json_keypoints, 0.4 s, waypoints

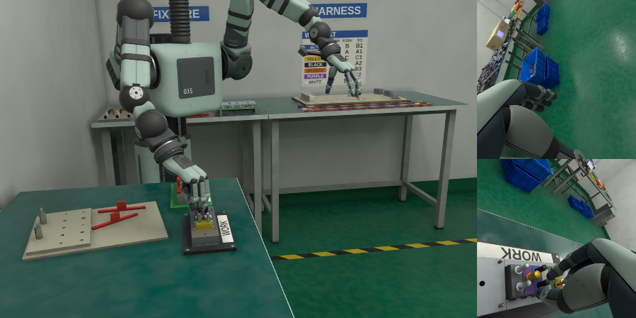R 572 -332 61, 9 2 -100, 98 20 9, 5, tips 13 27 105, 13 52 105, 6 37 62, -8 34 55. L 481 289 235, 0 0 -100, -100 0 0, 81, tips 13 10 103, 18 -89 104, 3 -89 105, -11 -90 102. Base. Camera 1299 -836 416, -73 63 -27, 66 75 -3
{"right": {"points": [560.6, -334.0, 180.2, 559.6, -334.5, 59.6, 583.8, -329.6, 61.9], "thumb": [12.9, 27.0, 104.5], "index": [13.4, 52.0, 105.3], "middle": [5.6, 36.9, 61.5], "ring": [-8.2, 33.9, 55.5]}, "left": {"points": [481.5, 289.2, 355.5, 431.0, 289.2, 235.6, 531.6, 289.3, 235.4], "thumb": [12.6, 10.3, 103.3], "index": [17.7, -89.0, 104.3], "middle": [3.4, -89.5, 105.3], "ring": [-10.5, -90.1, 102.1]}, "base": [0.0, 0.0, 0.000]}

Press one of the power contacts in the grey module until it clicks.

{"right": {"points": [559.8, -334.1, 199.9, 558.7, -334.7, 79.3, 583.1, -329.8, 81.6], "thumb": [13.0, 26.8, 104.6], "index": [13.4, 52.2, 105.4], "middle": [5.6, 37.0, 62.0], "ring": [-8.2, 34.3, 55.5]}, "left": {"points": [481.5, 289.4, 355.4, 431.1, 289.4, 235.4, 531.7, 289.4, 235.3]}, "base": [0.1, -0.2, 0.000]}
